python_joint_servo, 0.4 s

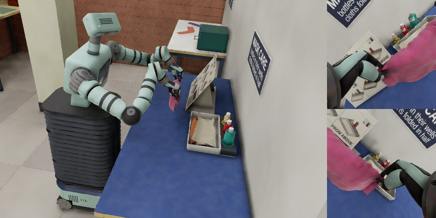R joints 74 37 -39 114 82 -127 113, 549 -62 187, 12 10 -99, 99 0 12, 0, tips 16 39 101, 14 51 105, 5 38 53. L joints 64 47 -28 119 83 -122 101, 548 143 187, 12 -9 -99, -99 0 -12, 0, tips 12 -33 103, 15 -44 104, 6 -38 53. Torso joints 182. Base. Camera 614 -1342 911, -8 84 -53, 99 14 7
right.servo_j([1.299, 0.651, -0.680, 1.984, 1.438, -2.214, 1.964])
right.gripper.move(0.000)
right.move_thumb(0.016, 0.039, 0.101)
right.move_index(0.014, 0.051, 0.105)
right.move_middle(0.005, 0.038, 0.053)
left.servo_j([1.120, 0.825, -0.488, 2.085, 1.457, -2.130, 1.771])
left.gripper.move(0.000)
left.move_thumb(0.012, -0.033, 0.103)
left.move_index(0.015, -0.044, 0.104)
left.move_middle(0.006, -0.038, 0.053)
torso.move(0.182)
base.move(0.000, 0.000, 0.000)

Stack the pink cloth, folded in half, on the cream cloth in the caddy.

right.servo_j([1.304, 0.646, -0.685, 1.981, 1.439, -2.219, 1.969])
right.move_thumb(0.014, 0.046, 0.098)
right.move_index(0.016, 0.036, 0.099)
left.servo_j([1.114, 0.830, -0.482, 2.088, 1.456, -2.124, 1.765])
left.move_thumb(0.015, -0.046, 0.098)
left.move_index(0.017, -0.032, 0.098)
left.move_middle(0.006, -0.038, 0.052)
base.move(0.001, -0.082, 0.002)
